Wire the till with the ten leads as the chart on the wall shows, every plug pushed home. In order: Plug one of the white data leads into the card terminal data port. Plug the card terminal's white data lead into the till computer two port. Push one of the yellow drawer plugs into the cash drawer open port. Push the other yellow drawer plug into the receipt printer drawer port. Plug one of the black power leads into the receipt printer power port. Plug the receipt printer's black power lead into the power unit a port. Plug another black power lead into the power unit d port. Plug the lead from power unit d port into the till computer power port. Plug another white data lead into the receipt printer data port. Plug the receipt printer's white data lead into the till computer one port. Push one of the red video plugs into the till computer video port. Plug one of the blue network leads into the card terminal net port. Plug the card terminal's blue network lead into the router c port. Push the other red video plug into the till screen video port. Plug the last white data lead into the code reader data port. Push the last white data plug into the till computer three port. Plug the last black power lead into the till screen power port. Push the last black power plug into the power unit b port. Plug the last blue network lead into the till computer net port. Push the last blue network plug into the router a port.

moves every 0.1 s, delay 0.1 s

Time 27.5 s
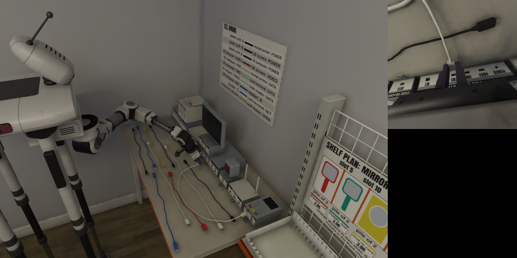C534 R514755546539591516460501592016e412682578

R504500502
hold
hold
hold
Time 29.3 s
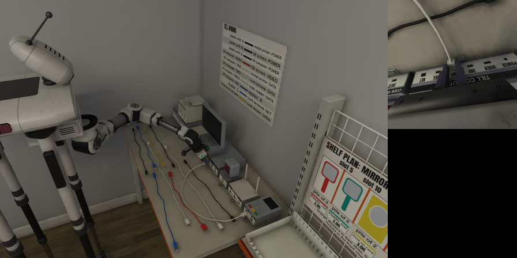C534 R523755548538591516460501592016e419683576

hold
R504499502
R501499500501500497510
hold
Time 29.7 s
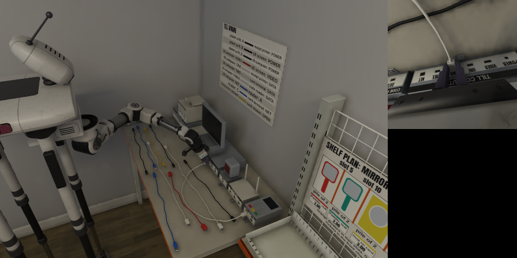C534 R523755548539591516460501592016e418683576

R501498500
R500499500
hold
hold
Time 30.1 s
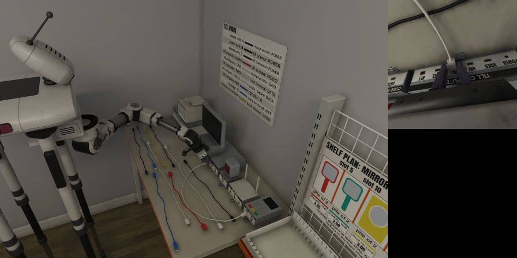C534 R523754548540590516460501592026e418683576

hold
R493489498
R484478497500499500500
R471472500500493500500
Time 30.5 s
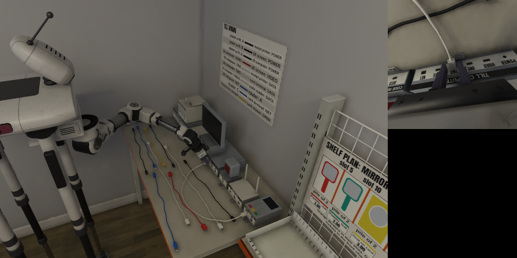C534 R520750548541590517460501592026e415681577

R460474506500487500500e474481510
R455482518500483500500e467483511
R454490530500481501526e462490511
R456496538500481501500e460494509
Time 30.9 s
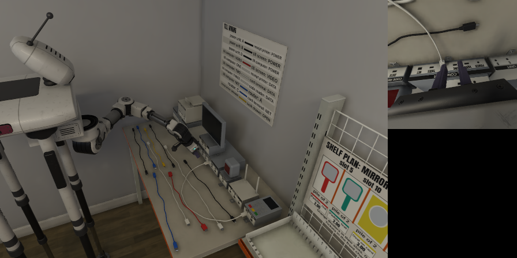C534 R504742554536590525441501581026e402676582

R457501541500481501500e460498507
R459502543500481501500e459498506
R459502543500481501500e461500504
R459501543500482500500e463496501
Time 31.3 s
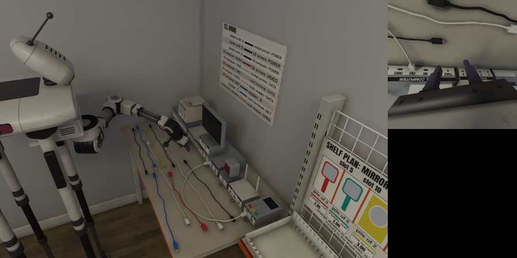C534 R487742571528590533422501563052e386675584

R458503542500482500500e462499500
R458502542500482501500e465499498
R459501542500481501500e467500498
R459502542500481500500e468498496
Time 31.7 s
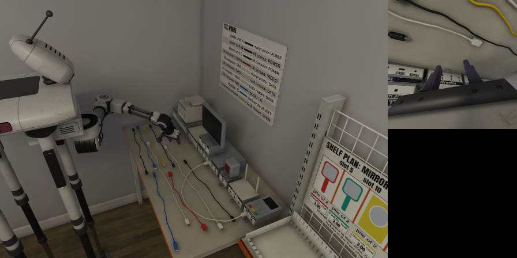C534 R470744588518590539409500541052e371675583

R459500542500482500500e470497495
R458502541500482501500e471499494
R459501541499481500500e474500494
R459501541500481500500e477501494
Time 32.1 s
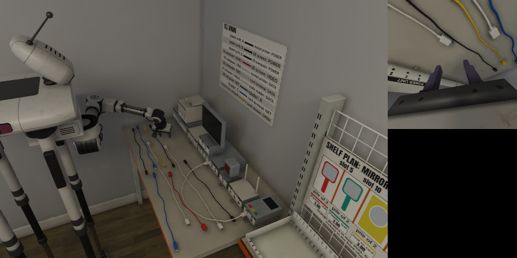C534 R454745605507591542401501516052e359675581

R458500542500482500500e479500494
R458503540500482501500e481502494
R459502541500482500500e485502495
R461502538500483500500e487502495
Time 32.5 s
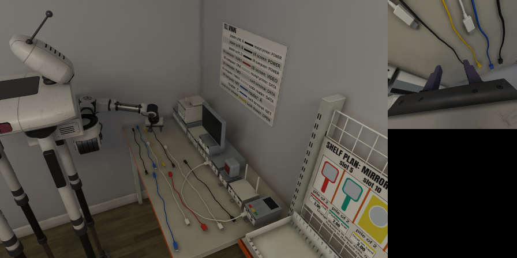C534 R437745622496591542400500491052e351675578

R463501536500484500500e489501496
R468505531500485500500e495502498
R473506527500487500500
R478510521500490500500
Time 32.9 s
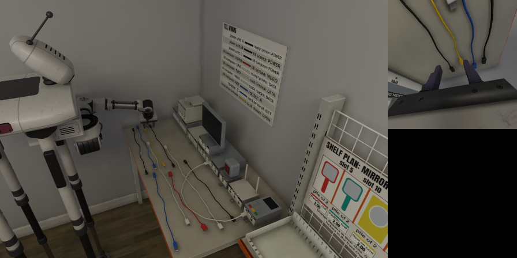C534 R424746635488591540405500470052e348676577

R482510516500492500500
R488508511500494500500
R492506507500496500500
R496504504
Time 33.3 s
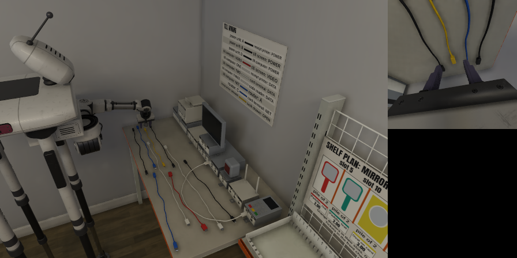C534 R419750640485591539408501462052e348678577

hold
hold
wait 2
R499507504500499501469
R498513509
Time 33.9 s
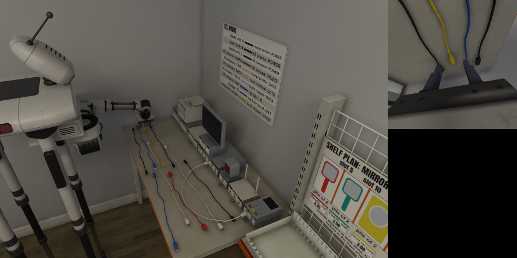C534 R418751641484591539408500461052e348679577

R497518511500499500500
R497516510e504508501
R497515507e505505502
R498511505
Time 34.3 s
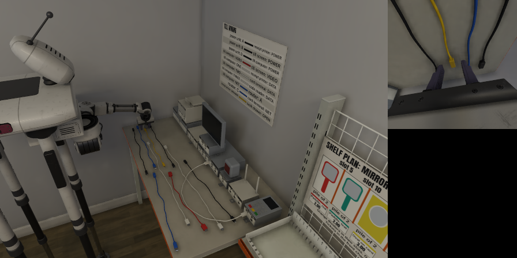C534 R417757645483591538408500460028e350682578

R498509503
R499505503
hold
R500501500
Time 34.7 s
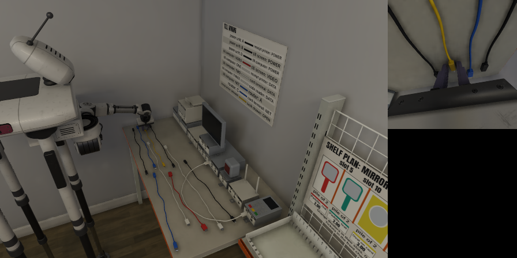C534 R417760646484591538408500460021e350684578

hold
R500500500500500500479
hold
hold
hold
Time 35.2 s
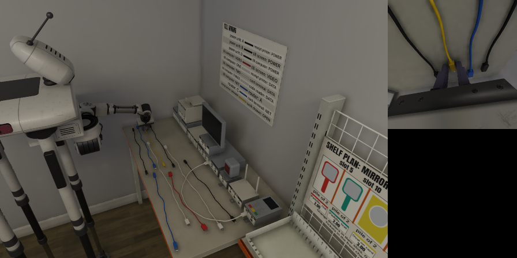C534 R417760646484591538408500460014e350684578

hold
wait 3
R502490501500503500500
R505480502500507500500
R509475503500513500500
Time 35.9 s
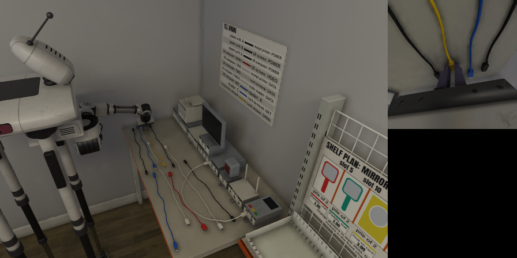C534 R417758647485591539407500463011e350682578

R512478503500518500500
R517483504500521500500e497488499
R520487505500521500500
R522492505500521500500
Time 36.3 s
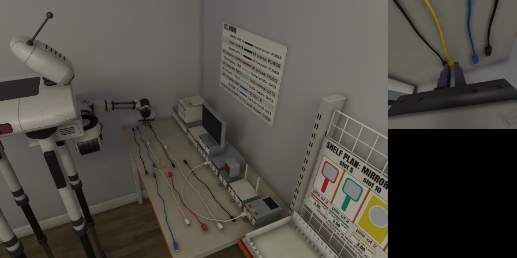C534 R423750648495591541401500487011e349677578

R524497505500521500500
R525499504500521500500
R525500505501521499500e508501503
R524501504501521499500
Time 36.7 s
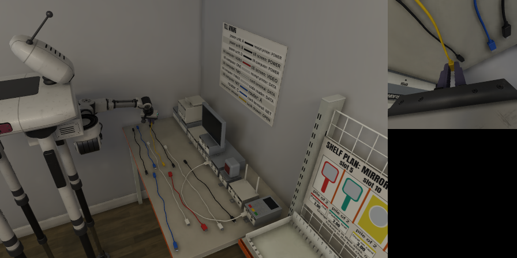C534 R432748650506591541401500516011e352678579

R524502504500521500500
R524503504500521500500
R524502505500521500500
R524503505500521500500
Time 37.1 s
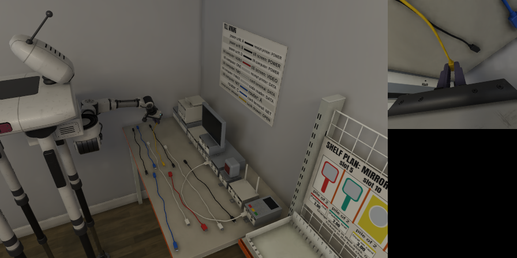C534 R442749651519591538410500544011e356681580

R523503505500521500500
R523505505500521499500
R522506505500521499500e518508504
R523506506501521500500
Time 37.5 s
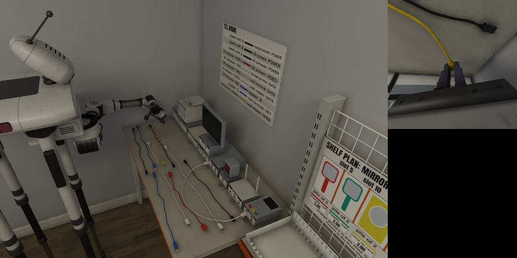C534 R451751653529591530427501568011e363685581

R522506506501521500500
R521507506500521500500
R520508507500520500500
R519507507501515500500
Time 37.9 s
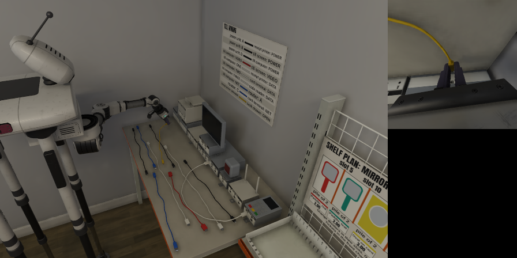C534 R460753656537591521450501587011e373689582

R517506506501509500500
R512503505500504500500
R509501504
hold
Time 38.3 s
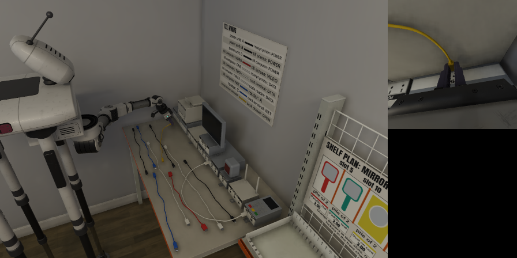C534 R466755658539591516460501592011e382691583

hold
R500500500
hold
hold
R504500498
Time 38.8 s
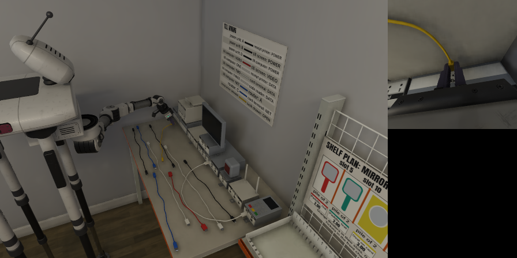C534 R467755658539591516460500592011e383691583

R508500497
R511500498
R510500502
R508500503
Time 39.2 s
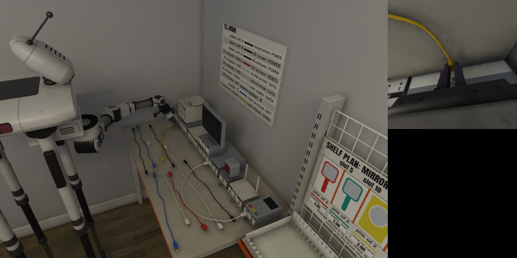C534 R471755658539591516460500592011e386691582

R506500503
R506500503
R507500504
R509500503
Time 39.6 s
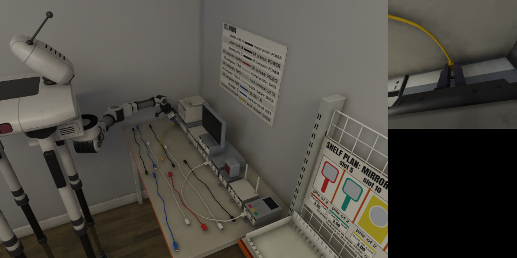C534 R473756659539591516460501592011e390691582

R510499504501500500500
R511499505501500499500
R511499505502500498500
R510499504
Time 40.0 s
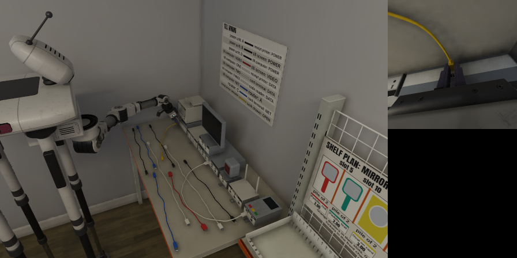C534 R476756660538591516461500592011e395691581

hold
hold
R504499502
R501499501501500497510e492499502
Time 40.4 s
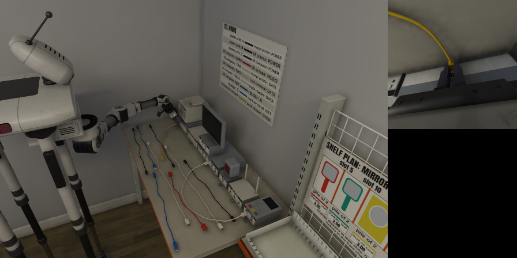C534 R476756660538591516461500592011e395691582

R501499500e492498502
R501499500
hold
hold
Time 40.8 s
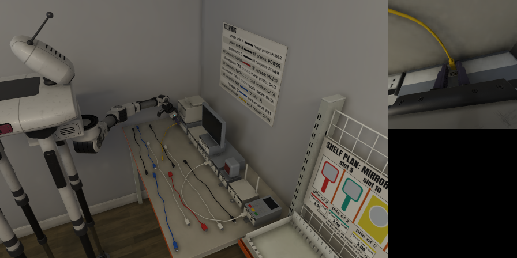C534 R476755660540590517461500592021e393690582

hold
hold
hold
R494489497
R488479492500502500500
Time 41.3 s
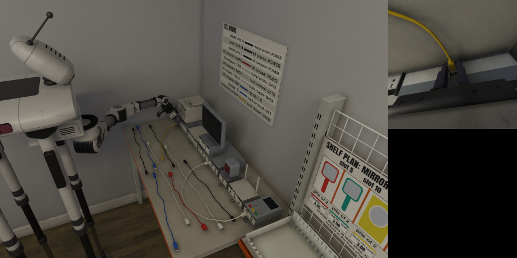C534 R476755660540590517461500592021e391690582

R482475486500509500500
R482480479500516500500
R482484474500519500500
R484487471500520500500e469496499
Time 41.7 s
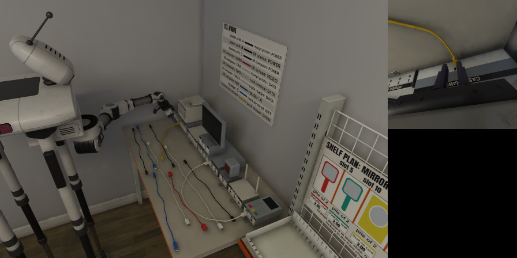C534 R469747654542590511474500597021e377688583

R487491468500520501500e474498498
R491495466500520501531e479499498
R495499464499520500500e482503497
R496500464499521500500e485503497
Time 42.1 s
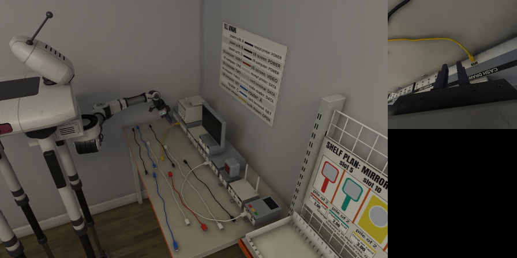C534 R464743641543590500501499600021e367687582

R497501463499521500500e487503497
R497501463500520500500
R497502463500520500500
R496501464500520500500
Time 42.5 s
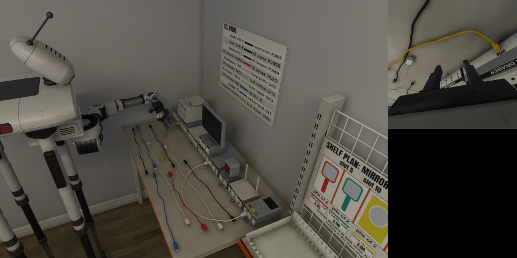C534 R462743626542590488529499596052e362689581

R496501464500520501500
R496501464499520501500e494501498
R497501463499520500500e496501499
R496501464500520500500e496501499
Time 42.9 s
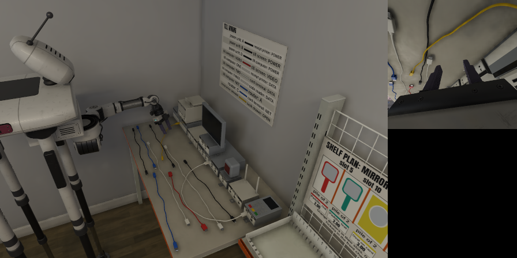C534 R461744611536590477555500584052e359690580

R496502464500520500500e497502499
R496501464500519500500e497501499
R496501464500519500500
R496501465500520500500
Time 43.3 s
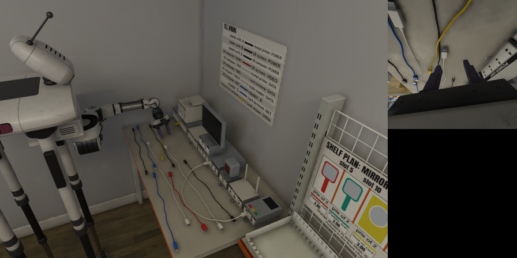C534 R459744596528590468575499566052e358690579

R496502465499520501500
R496502465499520501500e503500501
R495504466500520500500e503500501
R495507467500519500500e502503500
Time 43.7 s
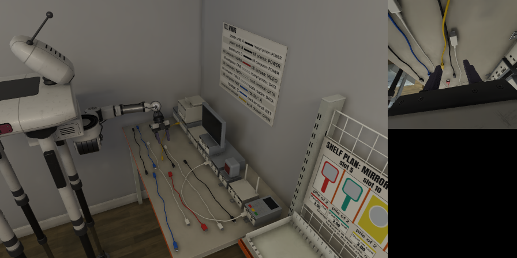C534 R457745582518590461591500542052e358691579

R496509471500517500500e504505500
R497510476500515500500e504505500
R497508484500511500500e503504500
R498506489500507500500e502503500
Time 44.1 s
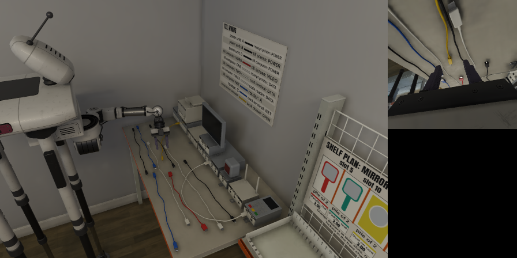C534 R455749571509591459598500520052e360693579

R499503494500504500500e501502500
Re501501500
hold
hold
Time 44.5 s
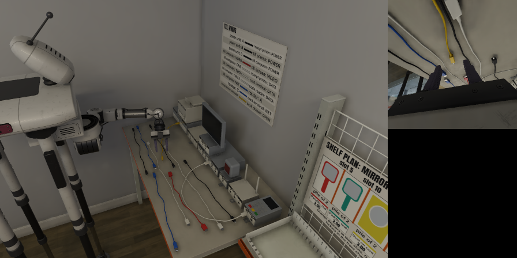C534 R455750569507591458599500515052e360694579

hold
R501508497500500500469
R501515493
R500518491
R500516492
